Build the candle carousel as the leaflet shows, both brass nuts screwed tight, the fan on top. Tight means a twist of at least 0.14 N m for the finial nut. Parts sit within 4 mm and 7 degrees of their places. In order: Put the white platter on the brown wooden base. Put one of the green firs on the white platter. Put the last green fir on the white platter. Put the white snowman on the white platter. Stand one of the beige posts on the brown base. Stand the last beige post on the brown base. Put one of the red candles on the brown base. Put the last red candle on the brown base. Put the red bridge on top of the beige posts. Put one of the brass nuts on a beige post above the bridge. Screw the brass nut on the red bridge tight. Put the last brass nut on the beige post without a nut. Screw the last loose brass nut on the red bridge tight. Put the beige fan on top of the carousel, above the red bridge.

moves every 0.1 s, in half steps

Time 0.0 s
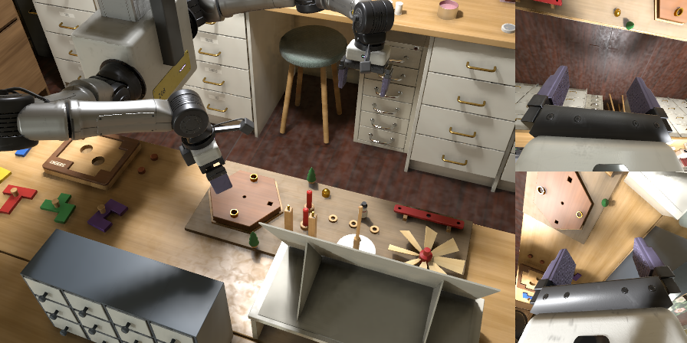C545 R465716464521598504534497406094e377656443 L553711527493599484408500540094e526687608

hold
R500498500 L500498500
R500490500e500490500 L500490500e500490500
R500480500e500478500 L500478500e500478500
R500468500e500468500 L500468500e500468500
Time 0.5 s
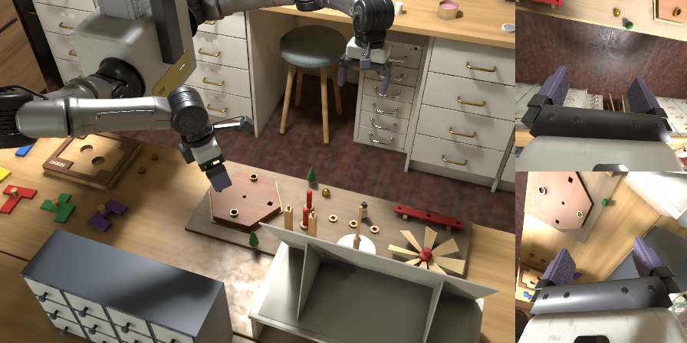C545 R465713464521598505534497406094e377654443 L553709527493599484408500540094e526684608

R500462500e500462500 L500462500e500462500
R500452500e499458502 L500452500e498456499
R500450500e499456502 L500450500e499454497
R500452500e499456502 L500452500e499456497
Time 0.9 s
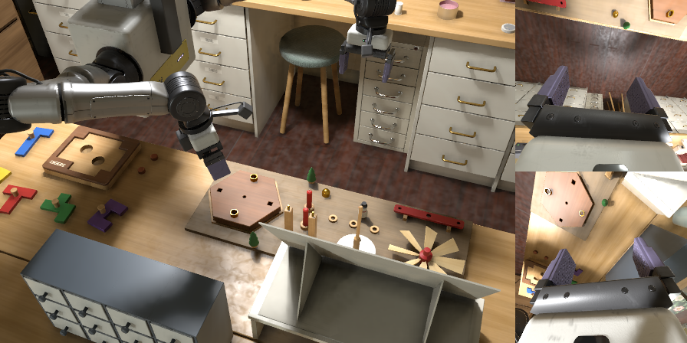C545 R465704464521598505534497406094e377645444 L553699527493599484408500540094e526675608

R500456500e500458500 L500456500e500456500
R500458500e500458500 L500458500e500458500
R500460500e501458498 L500460500e500460500
R500456500e500456500 L500456500e500456500
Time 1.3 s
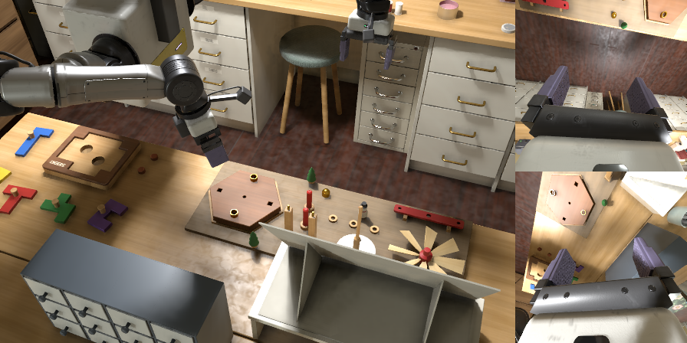C545 R465695464521598504534497406094e377636444 L553690527493599484408500540094e526667607

R500458500e500456500 L500458500e500456500
R500456500e500458500 L500458500e500456500
R500460500e500458500 L500460500e500458500
R500458500e500458500 L500456500e500458500
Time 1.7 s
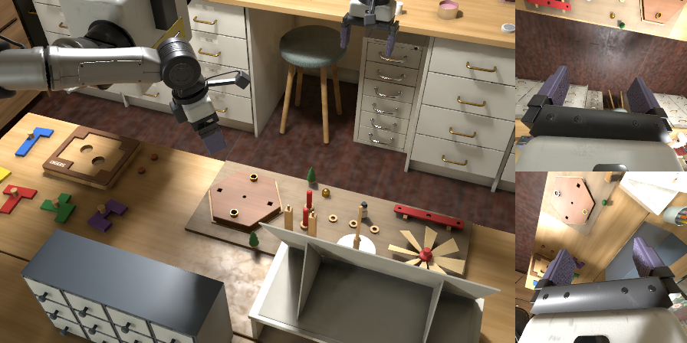C545 R465685464521598505534497406094e377627444 L553681527493599484408500540094e526657608

R500460500e500458500 L500458500e500460500
R500458500e500458500 L500458500e500458500
R500458500e500458500 L500458500e500458500
R500456500e500458500 L500458500e500458500
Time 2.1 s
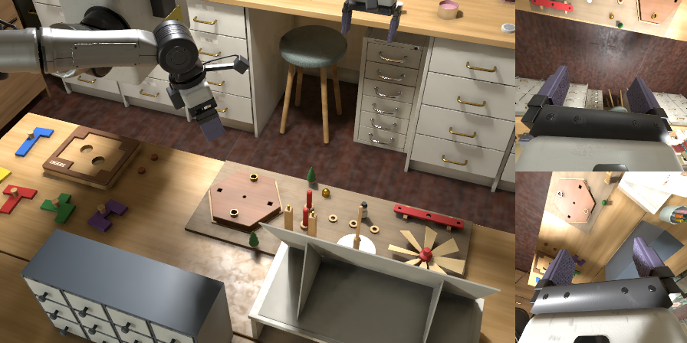C545 R465677464521598505534497406094e377618444 L553672527493599484408500540094e526648607

R500458500e500458500 L500460500e500458500
R500458500e500458500 L500460500e500458500
R500460500e500458500 L502458501e500458500
R500460500e500458500 L500458500e500458500
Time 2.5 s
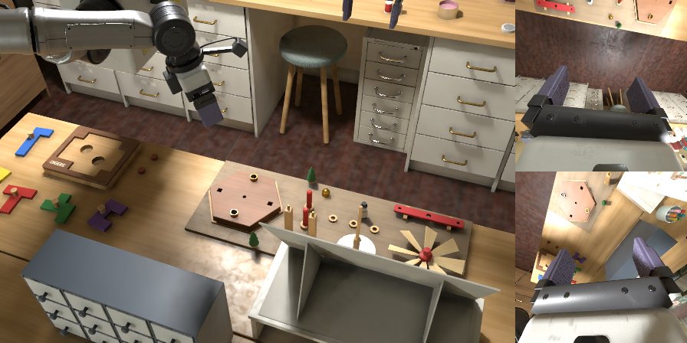C545 R465668464521598505534497406094e377609444 L553663527493599484408500540094e526639608

R500460500e500458500 L500458500e500458500
R500460500e501460498 L500460500e500460500
R500466500e501462496 L500468500e502464501
R500476500e503468497 L500478500e503472503
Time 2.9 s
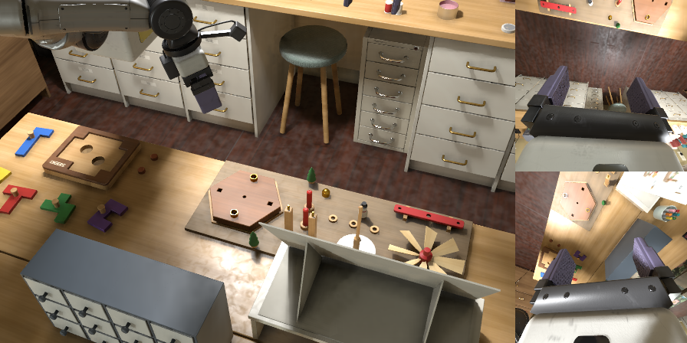C545 R465660464521598504534497406094e377601443 L553655527493599484408500540094e526631608

R500488500e503482499 L500488500
hold
hold
hold
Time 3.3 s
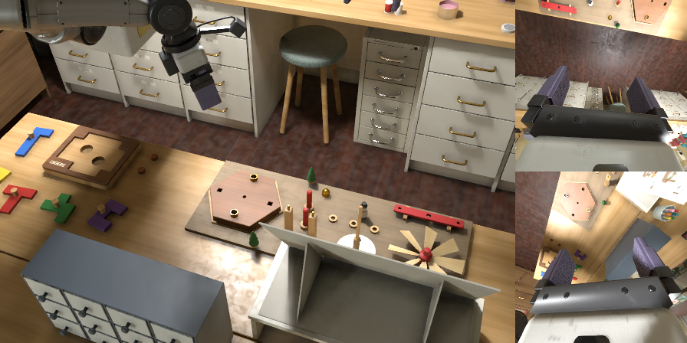C545 R465658464521598505534497406094e377599443 L553654527493599484408500540094e526629608

hold
hold
R500500500 B501500497
B505500489
B512500476
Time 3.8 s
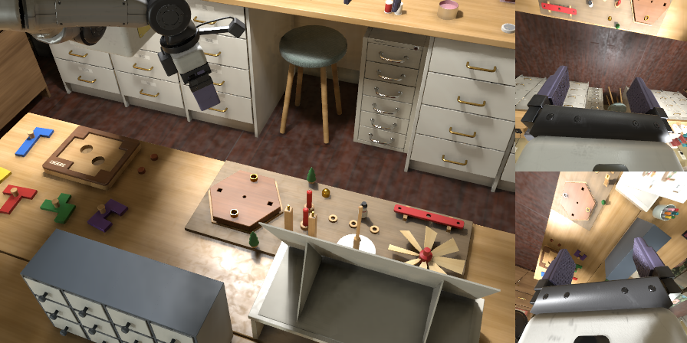C545 R465658463521598504533497406094e376599443 L553654525493599484409500541094e527629606

B518500463
B524501452
B529502442
B534503434
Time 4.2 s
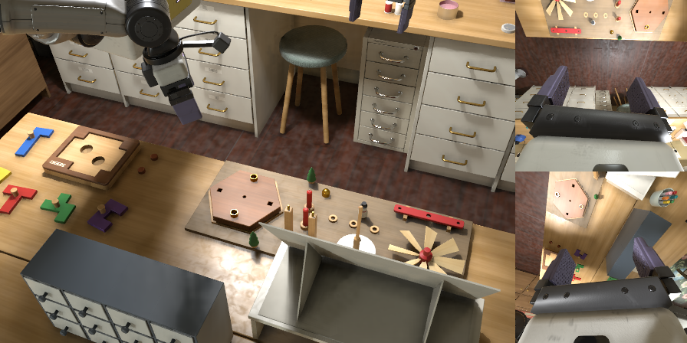C545 R458658453521598502520497402094e367599445 L553654503491599485415500552094e538629586

B537505427
B538508423
B539510421
B538512422
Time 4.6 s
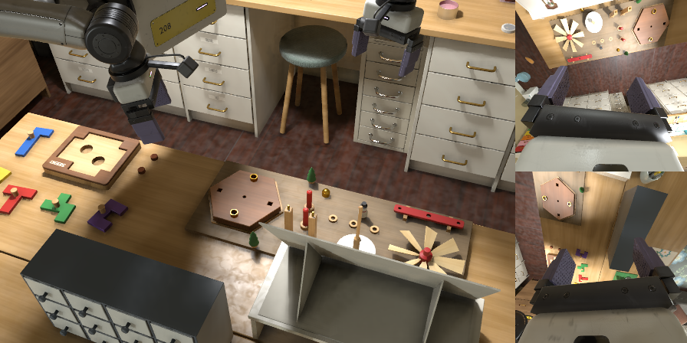C545 R445658440521598497498497400094e355599453 L549653468488599488429500570094e553629553

B536514424
B533515428
B529515435
B524514443
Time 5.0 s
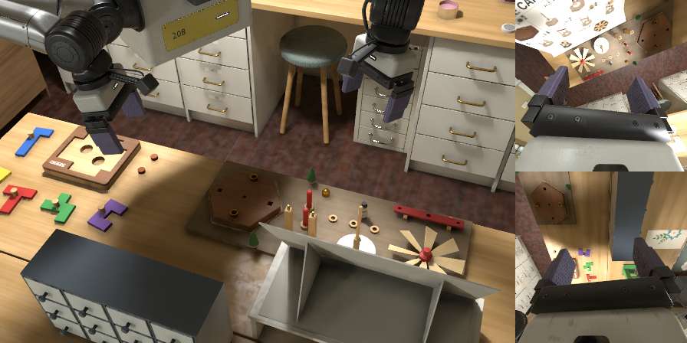C545 R432658434520598492477497403094e346599466 L539653440486599491445500584094e561629522

B519512453
B514510465
B509507478
B504503490
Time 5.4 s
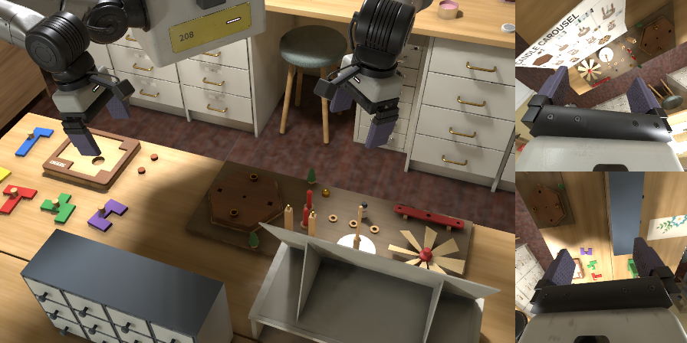C545 R425658434519598490467497406094e344599474 L533653427485599492455500589094e563629506

hold
hold
hold
hold
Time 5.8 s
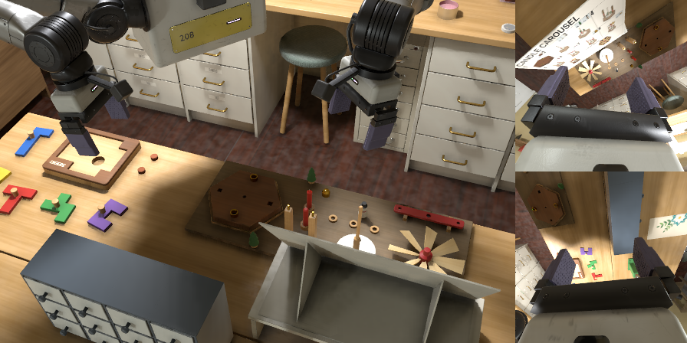C545 R424658434519598490466497406094e343599474 L532653427485599492455500589094e563629506

L505532515498488499460
L511566528498474499460
L514588537498466499460
L514590537496462499460
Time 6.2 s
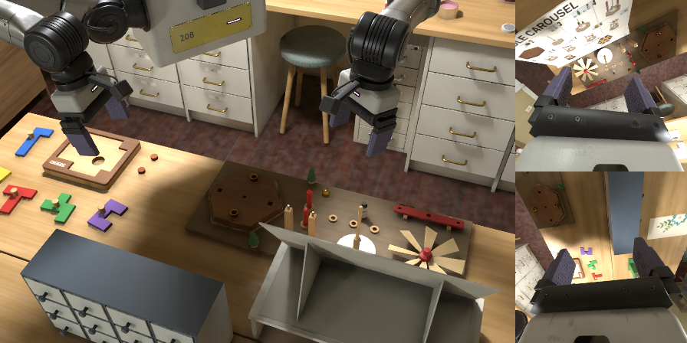C545 R424658434519598490466497406094e343599474 L534665432487598489442502581081e571635511

L515594540496462500460
L515594540497462501500
L516592538497462503500
L516592538495464502500
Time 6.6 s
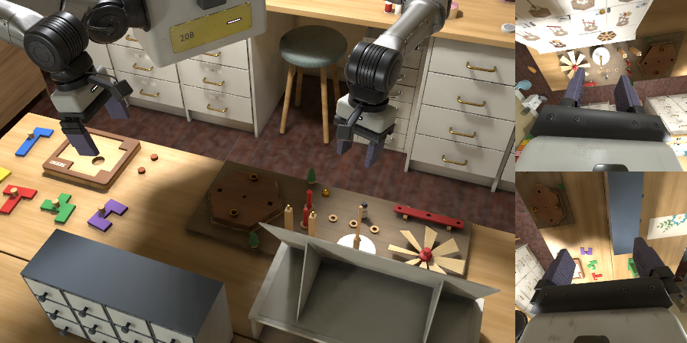C545 R424658434519598490466497406094e343599474 L537684440491598483421503562045e580645519

L515594540495464502500
L515592540495462502500
L515592540494462504500
L515592540494464504500
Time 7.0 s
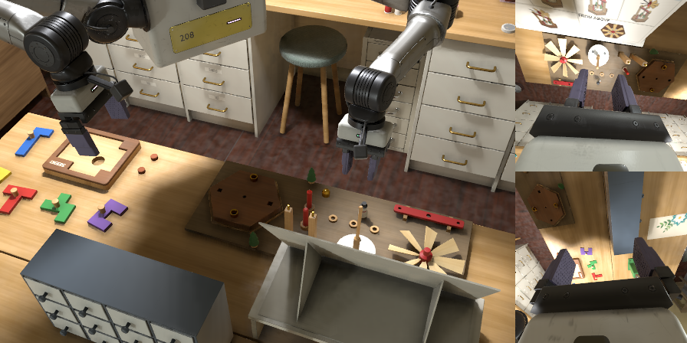C545 R424658434519598490466497406094e343599474 L540704448494597476407504538041e587655528

L514594537494464504500
L513592533494464504500e511548532
L514590526493464506500e508544529
L510582519493468506500
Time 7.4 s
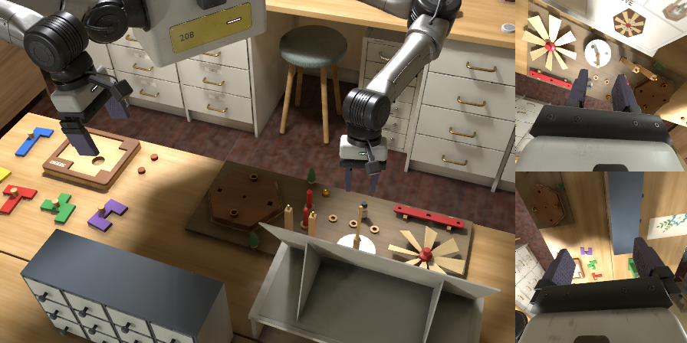C545 R424658434519598490466497406094e343599474 L543723455498596471401501512041e590665535

L505560508497480503500
L503536499
L502516494
L501508498500500500500
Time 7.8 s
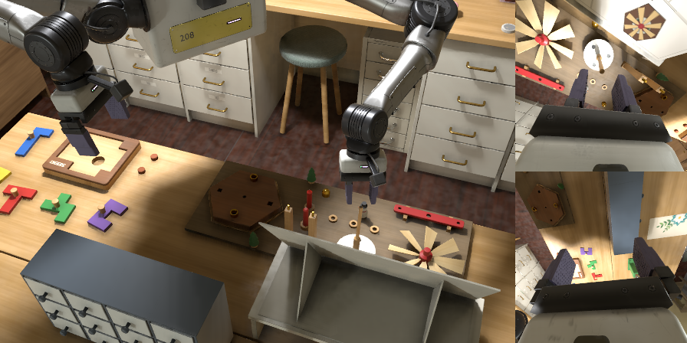C545 R424658434519598490466497406094e344599474 L544733456499595469400500503041e589671536

hold
L500502500
hold
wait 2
L500522489
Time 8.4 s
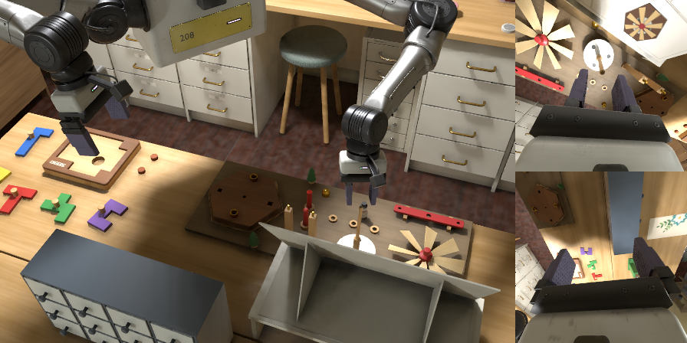C545 R424658434519598490466497406094e344599474 L544733456499595469400500503041e589671536

L500542478
L498552478
L500546483498498499500
L500536489
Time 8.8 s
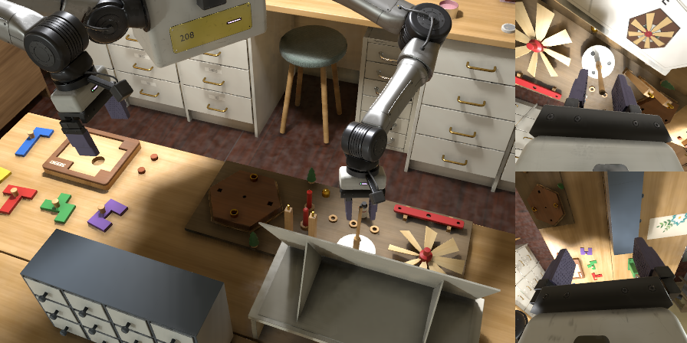C545 R424658434519598490466497406094e344599474 L544743451499595469400500503041e585676533

L501524492
hold
L498504499
hold
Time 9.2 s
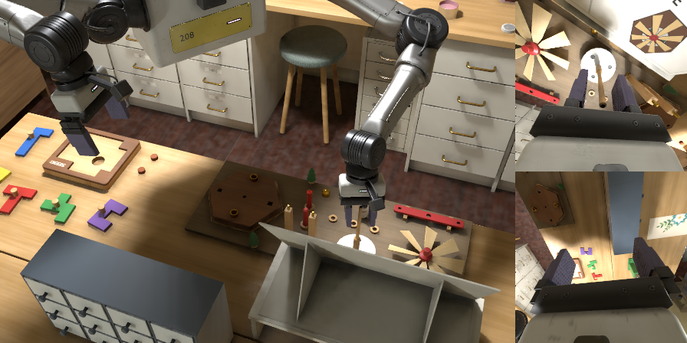C545 R424658434519598490466497406094e344599474 L544746450500595469400500502041e584678532

hold
L500498500500500500466
hold
hold
hold
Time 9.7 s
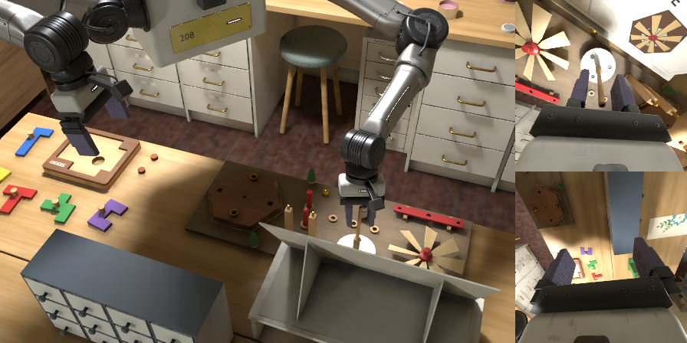C545 R424658434519598490466497406094e344599474 L544746450499595469400500502033e584678532

hold
hold
hold
hold
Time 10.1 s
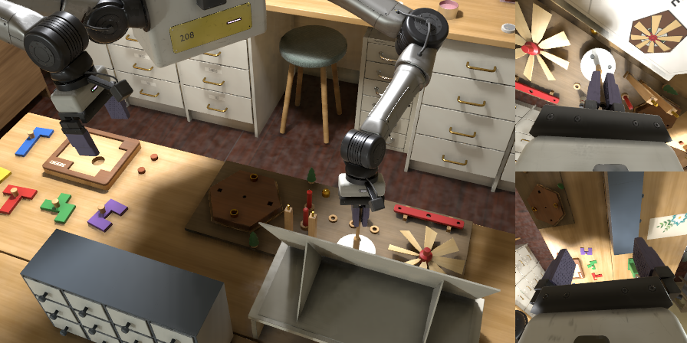C545 R424658434519598490466497406094e343599474 L544746450499595469400500502008e584678532

L500498500
L500478500500500500497
L500456500
L500444500e511466500
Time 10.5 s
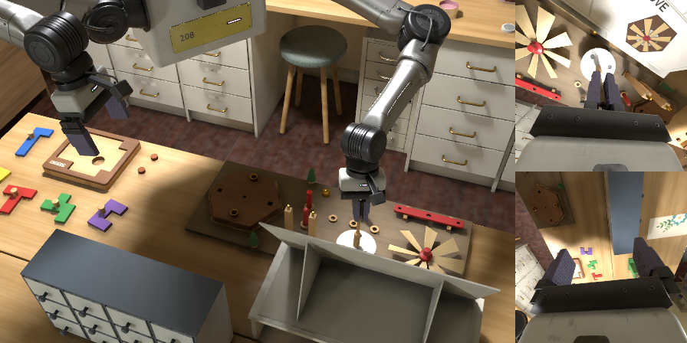C545 R424658434519598490466497406094e343599474 L544740451499595469400500502008e585676532

L500444500
L497444507
L489446517
L473450543
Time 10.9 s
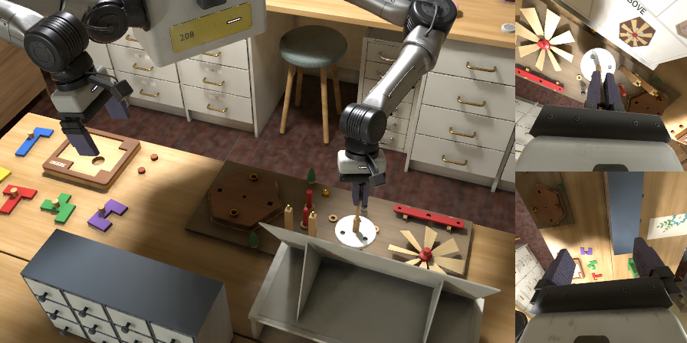C545 R424658434519598490466497406094e343598474 L542728453500595469400500502008e588670533

L458454565
L448462581
L441466578502502501500e511486515
L428470567e500486494
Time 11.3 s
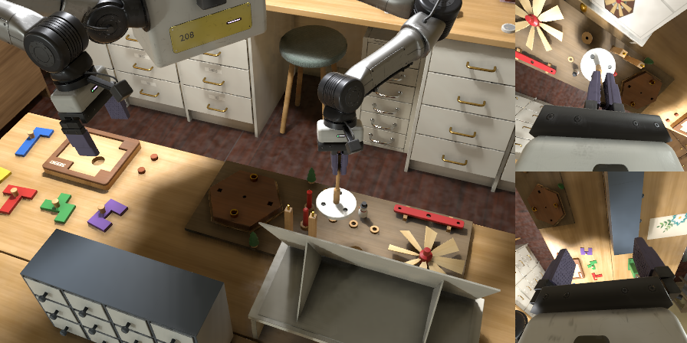C545 R424658434519598490466497406094e343599474 L531720469499595469400500503008e591667538

L417474556
L405482548500500500500
L403490542
L402502540
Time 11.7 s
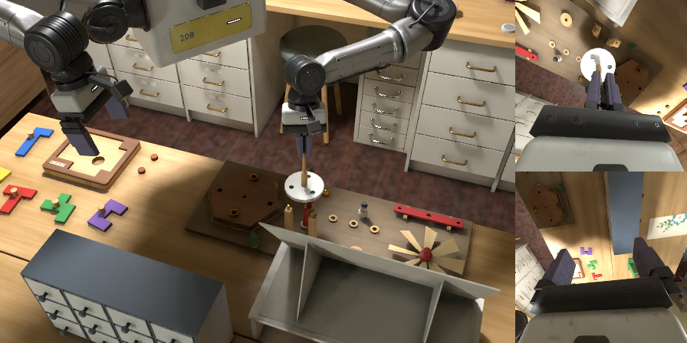C545 R424658434519598490466497406094e344599474 L512717479499595469400500503008e586668531

L405510543
L405518548e443532440
L408520551e437532440
L408524551
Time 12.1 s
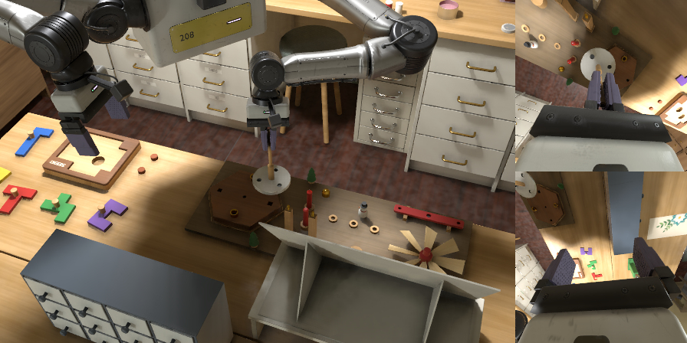C545 R424658434519598490466497406094e344598474 L492720489499595469400500503008e575674518

L413528550
L418534546
L431538540
L459534525
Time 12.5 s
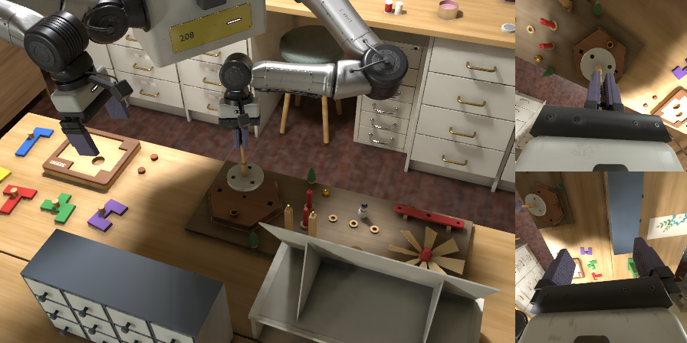C545 R424658434519598490466497406094e344599474 L476728498499595469400500503008e559686510

L486524510
L500514500
L501508498
L501504498
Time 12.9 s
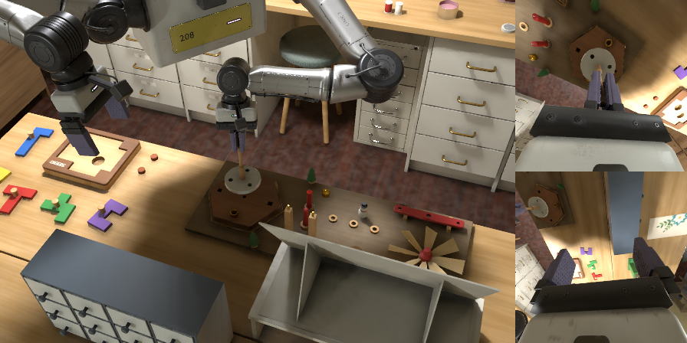C545 R424658434519598490466497406094e344599474 L475731499499595469400500503008e557689510

hold
hold
L500500500
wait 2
L500526500502500501500
L500548500
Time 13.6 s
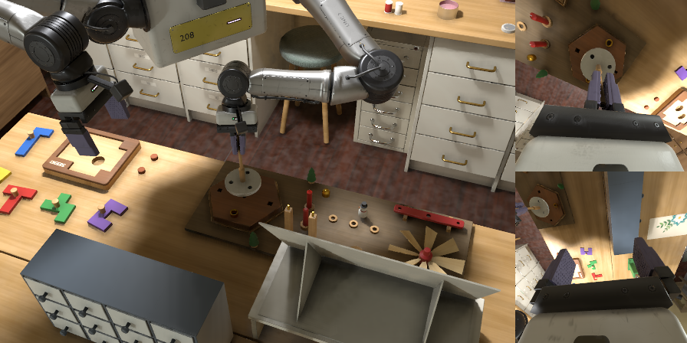C545 R424658434519598490466497406094e343599474 L475734499499595470400500503008e558690511

L501544503e500516511
L500524500
L501510498
L500506500500498500500
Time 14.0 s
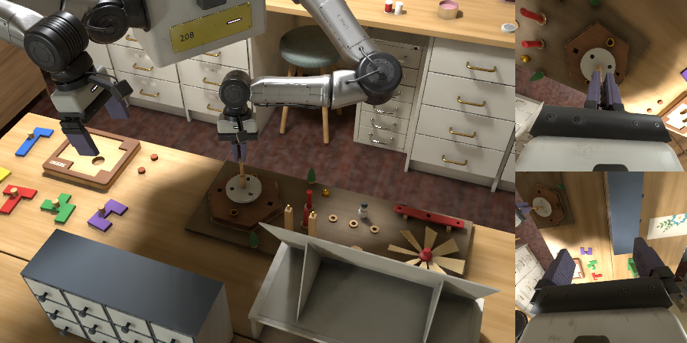C545 R424658434519598490466497406094e344599474 L475739499499595470400500503008e558692512

L500506500
L500510500
L500514500
L501520503
